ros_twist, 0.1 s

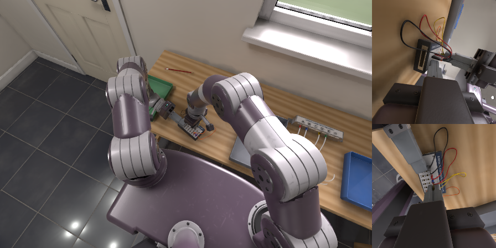R 347 145 66, 1 0 -100, 95 -31 0, 5. L 344 207 43, -15 -94 -31, -1 -31 95, 0. Camera -4 27 844, 39 18 -90, 42 -91 0

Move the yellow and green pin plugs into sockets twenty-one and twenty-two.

right_twist: {linear: {x: -0.045, y: 0.015, z: -0.001}, angular: {x: 0.00, y: 0.00, z: 0.00}}
right_gripper: {position: 0.000}
left_twist: {linear: {x: 0.000, y: 0.000, z: 0.000}, angular: {x: 0.00, y: 0.00, z: 0.00}}
left_gripper: {position: 0.000}
